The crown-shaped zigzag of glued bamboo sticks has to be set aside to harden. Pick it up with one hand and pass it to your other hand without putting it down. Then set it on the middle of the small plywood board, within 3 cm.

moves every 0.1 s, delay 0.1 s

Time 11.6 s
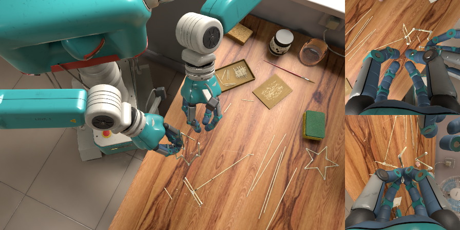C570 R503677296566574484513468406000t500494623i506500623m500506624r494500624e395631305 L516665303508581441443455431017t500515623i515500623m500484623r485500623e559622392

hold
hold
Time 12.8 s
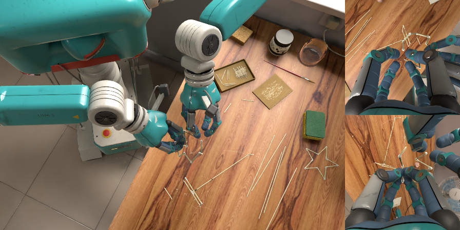C570 R504676296565574484513468406000t500494623i506500623m500506624r494500624e397631306 L516667301508581442443456430017t500515623i515500623m500484623r485500623e559622389

L500510490502501499500
L501509492
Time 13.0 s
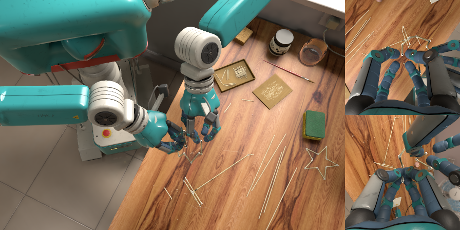C570 R504676296565574484513468406000t500494623i506500623m500506624r494500624e397631306 L516669298508582443442457430017t500515623i515500623m500484623r485500623e557621387

L501508494501500500500t500496500i496500500m500504500r504500500
L501506495t500495500i495500500m500505500r505500500
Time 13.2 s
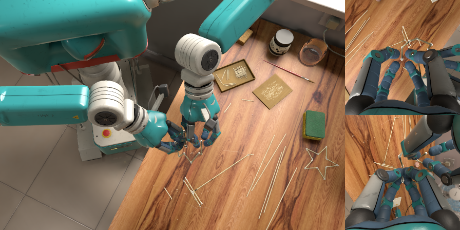C570 R504676296565574484513468406000t500494623i506500623m500506624r494500624e397631306 L516672297508582444442458430017t500515623i515500623m500484623r485500623e557621385

L500504497t500495500i495500500m500505500r506500500
L500501499t500495500i494500500m500506500r506500500
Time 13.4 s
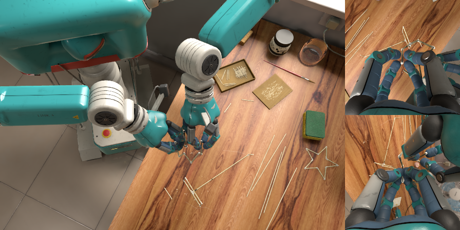C570 R504676296565574484513468406000t500494623i506500623m500506624r494500624e397631306 L517673296508583444443458430011t500512623i512500623m500487623r488500624e556621384

Lt500495500i494500500m500506500r506500500
Lt500495500i494500500m500506500r506500500
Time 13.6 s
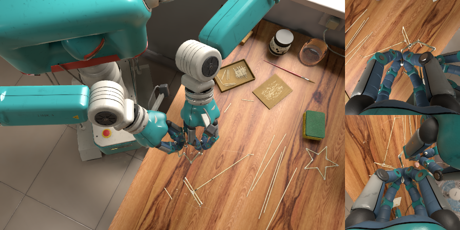C570 R504676296565574484513468406000t500494623i506500623m500506624r494500624e397631306 L517674295508583444443458430006t500509623i510500624m500490624r491500624e556622383

Lt500495499i494500499m500506499r506500499
Lt500497498i495500497m500505497r506500497
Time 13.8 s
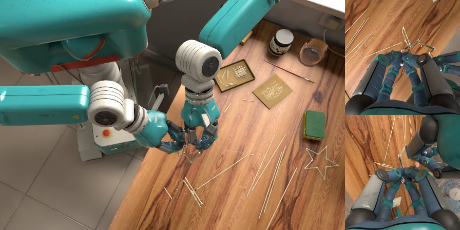C570 R504676296565574484513468406000t500494623i506500623m500506624r494500624e397631306 L517674295508583444442458430002t500507624i508500624m500492624r492500625e556622383

Lt500495496i491500494m500508494r509500494
Lt500495496i490500493m500509494r509500494
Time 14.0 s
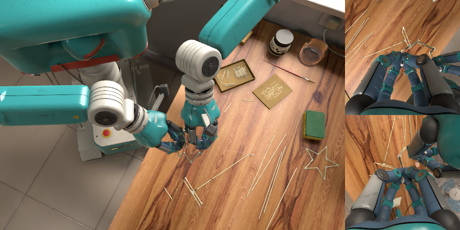C570 R504676296565574484513468406000t500494623i506500623m500506624r494500624e397631306 L517674295508583444442458430000t500506623i507500624m500493624r494500624e556622383

hold
hold
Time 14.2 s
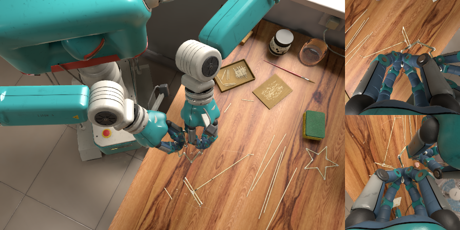C570 R504676296565574484513468406000t500494623i506500623m500506624r494500624e397631306 L517673295508583444442458430000t500506622i506500623m500494623r495500623e556622383

R499498501t500504498i493500496m500491495r508500495
Rt500501500i498500499m500497499r503500499
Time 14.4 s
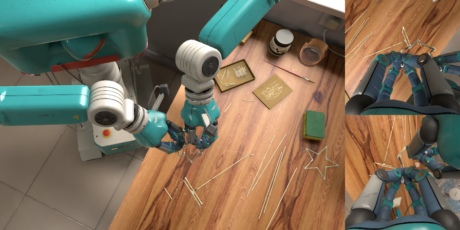C570 R504676296565574484513468406000t500494623i506500623m500506624r494500624e397631306 L517673295508583444442458430000t500506622i506500623m500494623r495500623e556622383

Rt500499500i501500500m500501500r499500500
Rt500498500i502500500m500502500r498500500
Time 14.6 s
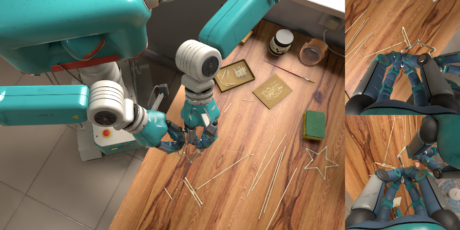C570 R504676296565574484513468406000t500494623i506500623m500507624r493500624e396631306 L517673295508583444442458430000t500506622i506500623m500494623r494500623e556622383

Rt500497499i503500499m500503499r497500499
Rt500496500i504500500m500504500r496500500
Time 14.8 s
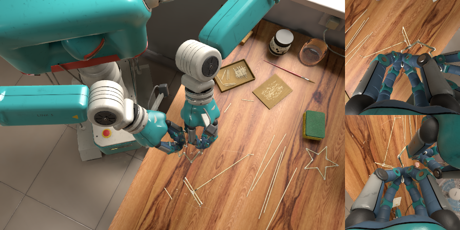C570 R504676296565574484513468406002t500492623i508500623m500508624r492500624e396631306 L517673295508583444442458430000t500506622i506500623m500494623r494500623e556622383

R499498501t500495500i506500500m500507499r493500499
R498496501m500507500r495500500 L501499502
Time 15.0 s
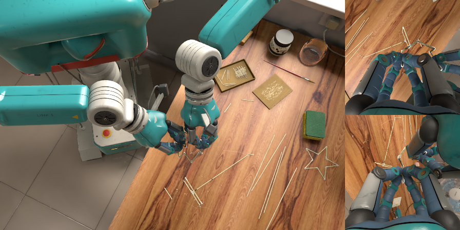C570 R504676296565574484513468406007t500490623i510500623m500510624r490500624e396631306 L517673295508583444442458430000t500506622i506500623m500494623r494500623e556622383

R493492502t500497500m500505499e495492500 L505502506499501500500
R486487503e486486499 L513506511499502499500
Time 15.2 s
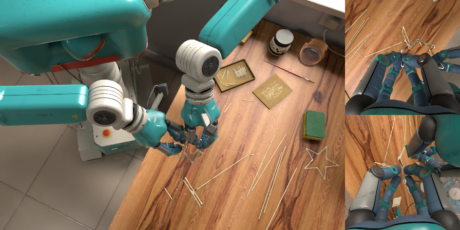C570 R503675296565574484513468406013t500488623i513500623m500514623r487500623e396630306 L517674296508582444442458430000t500506622i506500623m500494623r494500623e556622384

R474482503m500499500 L522510518500506500500
R464480502 L528513523500511500500
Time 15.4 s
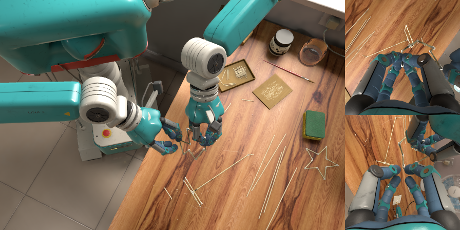C570 R499672297566574484513468406016t500486623i514500623m500515623r486500623e393627306 L520676298508582443440458431000t500506622i506500623m500494623r494500623e558623386

R458483500 L533515527500515500500
R457487499t500495500i505500500m500504500r495500500 L535517528500517501500
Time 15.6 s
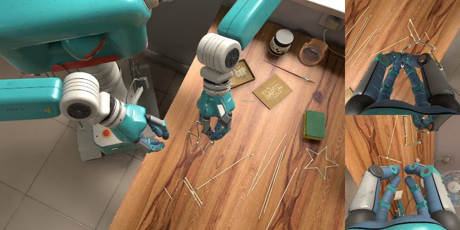C570 R491668297566574484513468406015t500486623i514500623m500515623r486500623e386624304 L527679303502582443434458437000t500506622i506500623m500494623r494500623e563627394

R465492498t500489500i511500500m500510500r489500500 L535517528499518501500
R477496499m500510500e478494499 L534517528499518500500
